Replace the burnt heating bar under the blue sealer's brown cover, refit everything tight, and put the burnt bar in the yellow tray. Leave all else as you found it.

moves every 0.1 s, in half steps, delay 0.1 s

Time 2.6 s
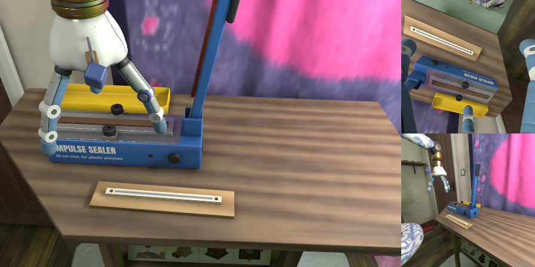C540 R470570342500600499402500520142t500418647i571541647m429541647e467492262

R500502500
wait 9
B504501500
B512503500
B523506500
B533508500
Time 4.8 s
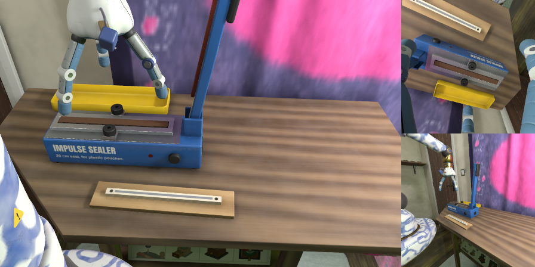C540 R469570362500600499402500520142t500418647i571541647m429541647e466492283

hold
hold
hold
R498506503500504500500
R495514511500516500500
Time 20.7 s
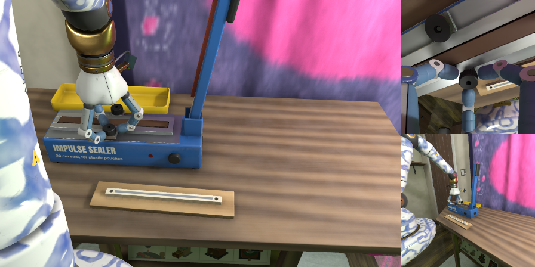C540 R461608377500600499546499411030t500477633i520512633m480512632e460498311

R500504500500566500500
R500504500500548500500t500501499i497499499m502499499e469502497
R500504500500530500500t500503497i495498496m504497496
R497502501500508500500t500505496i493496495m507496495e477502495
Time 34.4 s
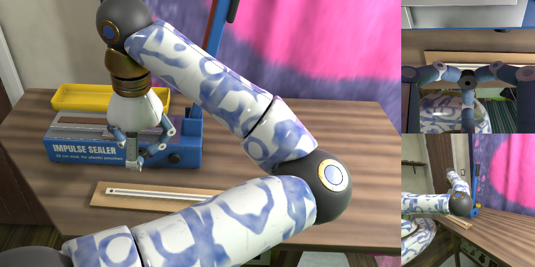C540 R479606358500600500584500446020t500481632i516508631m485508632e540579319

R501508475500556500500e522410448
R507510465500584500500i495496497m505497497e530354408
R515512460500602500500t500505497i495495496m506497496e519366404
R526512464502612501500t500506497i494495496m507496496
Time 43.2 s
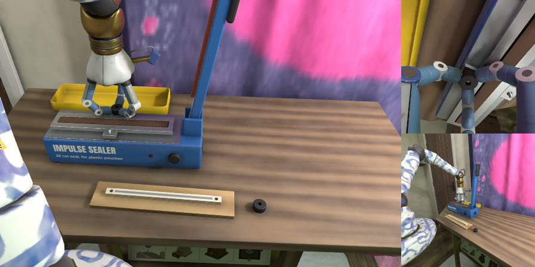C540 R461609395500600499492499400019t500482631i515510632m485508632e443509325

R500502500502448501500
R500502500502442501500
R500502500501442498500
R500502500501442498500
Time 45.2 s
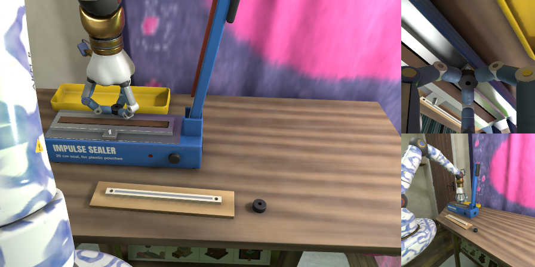C540 R462609394500600500587500550019t500482631i516509632m485508632e458506324

R500502500501378498500
R500502500500378500500
R500500500498376499500t500506497m510494493
R500500500500376500500
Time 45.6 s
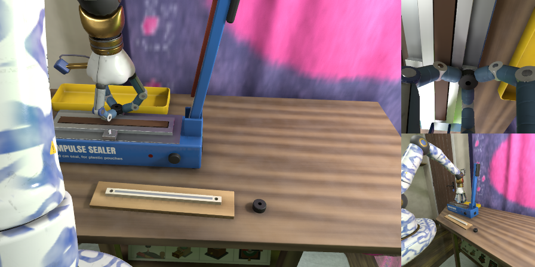C540 R462609395500600500517500599019t500482632i516509632m485508632e463505324

R500502500500376500500i490493493
R500502500501376498500
R500502500501376498500
R500502500501376498500
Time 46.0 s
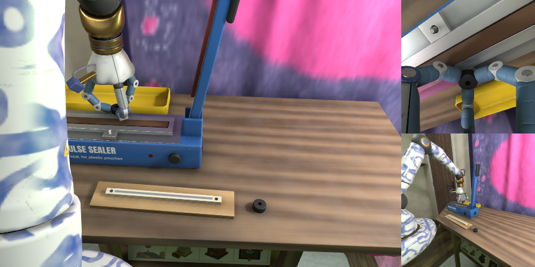C540 R461609395500600500434500575019t500482632i516509632m485508632e468505324

R500502500498378499500
R501502498498378499500
R501502498500378500500
R501502498501376498500
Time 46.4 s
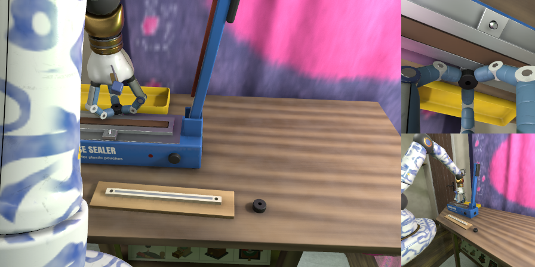C540 R461608395500600500400500497019t500482632i516509632m485508632e473506325

R501502498501378498500
R501502498498376499500
R502502501498376499500
R502502501500376500500
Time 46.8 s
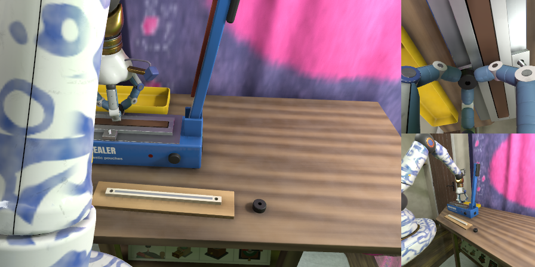C540 R461608394500600499439500420019t500482632i516509632m485508632e479507325

R502502501500378500500
R502502501500388500500
R500502500501406498500
R500502500500436500500e526506499
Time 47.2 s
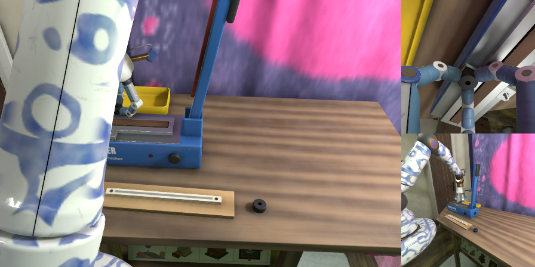C540 R461608394500600500514500401019t500482632i516508632m485508632e484509326

R502502501500470500500
hold
hold
Rt500505498i492495495m508496495
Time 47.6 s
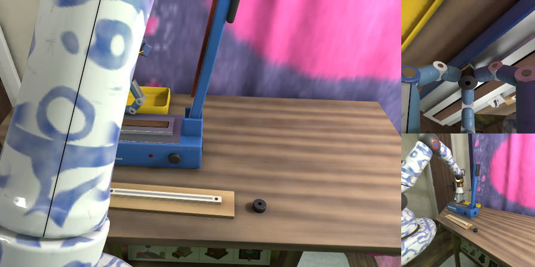C540 R461608394500600500527500404019t500482632i515508632m485508632e487509326

R500504500500504500500t500502499i497498498m503498498e510502499
R500504500500506500500t500499500i501500500m499500500e513504501
R502502501500512500500t500498500i501501500e510504499
R500502500500534500500t500498500i502501500m499501500
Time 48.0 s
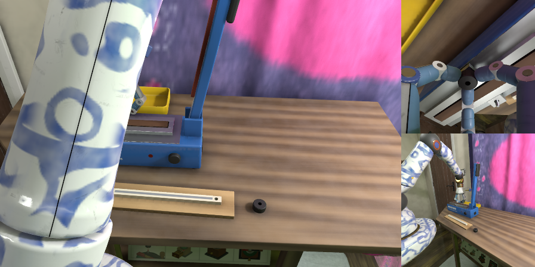C540 R461608394500600500523500403023t500480632i517509632m483509632e489510326

R500502500500560500500t500498500i502501500m498501500
R500500500500588500500t500498500i502501500m498501500
R500502500501608503500
R500502500501618503500e460484492
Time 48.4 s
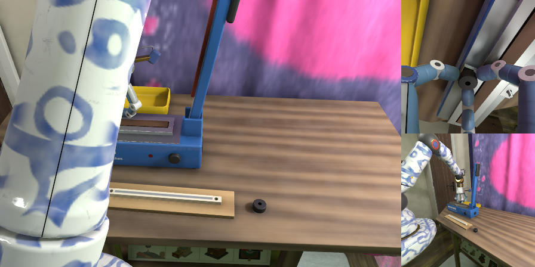C540 R461608394500600500466500406027t500478632i519510632m481510632e484509326

R500502500500620500500i501501500m499501500
R497500501500618500500
R500500500500620500500
R500502500500620500500
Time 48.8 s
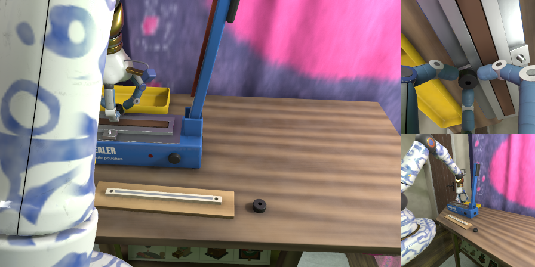C540 R461608394500600500407500464029t500478632i520511632m481511632e477506325

R500502500502622501500
R500502500502620501500
R500502500499618502500
R500502500499620502500
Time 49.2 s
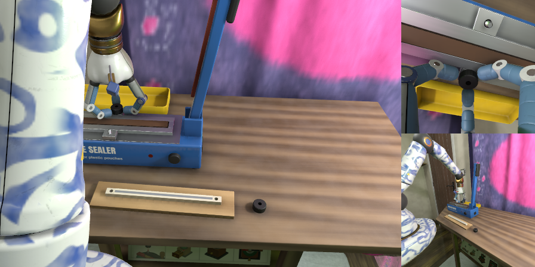C540 R461608395500600500412500547029t500478632i520511632m480511632e472506324

R500502500499620502500
R501502498500620500500
R500502500500618500500
R500502500502620501500
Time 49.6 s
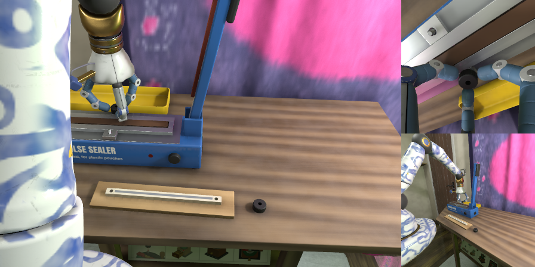C540 R461608394500600500478501597029t500478632i520511632m480511632e467505324

R500502500502620501500
R500502500499620502500
R500502500499620502500
R500502500500618500500
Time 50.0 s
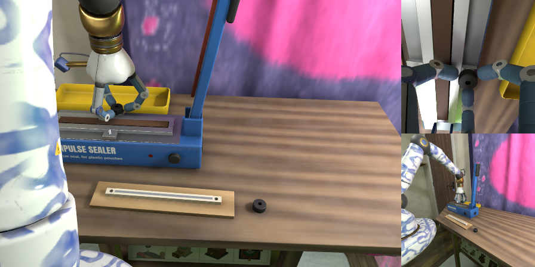C540 R461608395500600500560501580029t500478632i520511632m480511632e462505324

R500502500500618500500
R500502500502620501500
R500502500502620501500
R501502498499620502500
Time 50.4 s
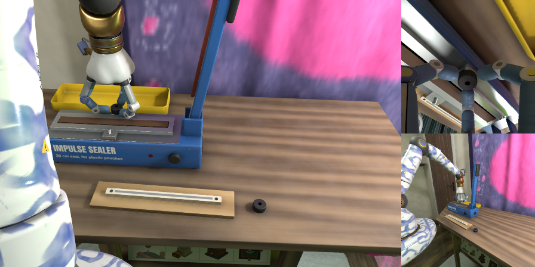C540 R461608395500600500600500507029t500478632i520511632m480511632e458505324

R500502500499620502500
R500502500500620500500
R498502499500618500500
R500504500500620500500
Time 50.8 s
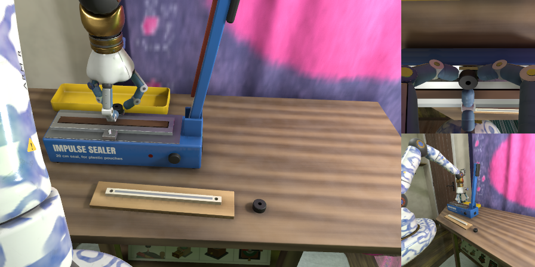C540 R461608395500600500570500429029t500478632i520511632m480511632e452506324

R500504500499616502500t500503500i498499500m502499500
R500502500499602502500t500505500i496498500m504498500
R500502500500578500500t500501500i498499500m502499500
R500504500500546500500t500501499i497499498m503499498
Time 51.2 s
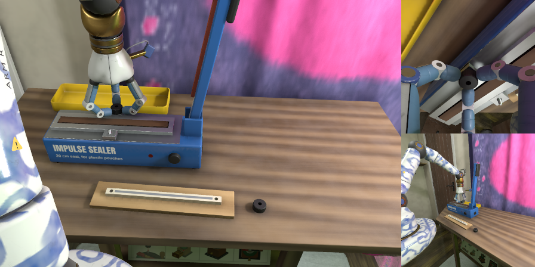C540 R461608395500600500506500400023t500481632i517510632m483510632e448508324

R500504500500516500500t500504498i494497497m506497497
R500502500500476500500t500506497i492496495m508495495
R500502500501442498500i493496496
R500500500501410498500t500505498i492495496m508495496
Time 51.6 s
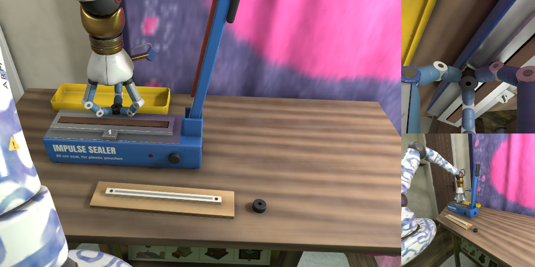C540 R461608395500600500517500401020t500482631i515509631m484509631e448507324

R500500500500390500500t500505497i492495495m508496495
R500502500500380500500m509496495
R500502500501380498500
R500500500501380498500i493495495
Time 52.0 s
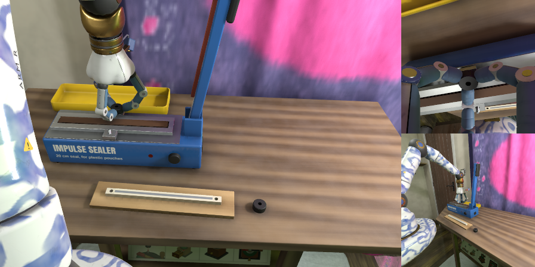C540 R461608395500600500584500445019t500483631i515509631m484509631e454506324

R500500500500380500500
R500500500500378500500
R500500500501380498500
R500500500501380498500
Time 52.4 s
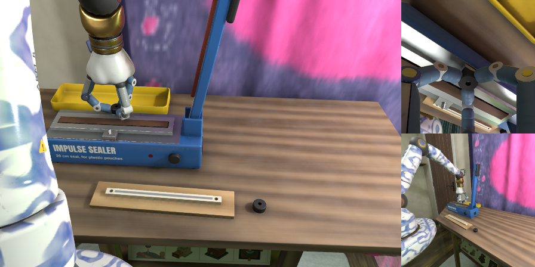C540 R461608394500600500596500528019t500482631i515509631m484509632e459505324

R500500500500378500500
R500502500500380500500t500505498m508497495
R500502500501380498500
R500500500501378498500
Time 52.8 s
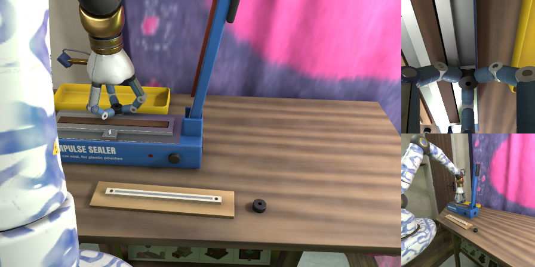C540 R461608394500600500541500591019t500482631i515509631m484509632e464505324

R500500500498378499500
R500502500498380499500
R500502500501378498500i494495496m508498495
R500502500501380498500m508498496
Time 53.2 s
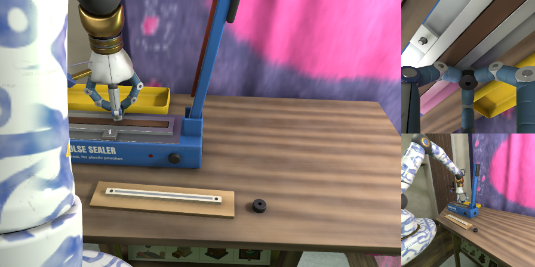C540 R461608394500600500457500590019t500482632i515509631m485509631e469505324

R500502500498380499500i494496496
R500502500498378499500t500504497
R500502500500380500500
R500502500500378500500
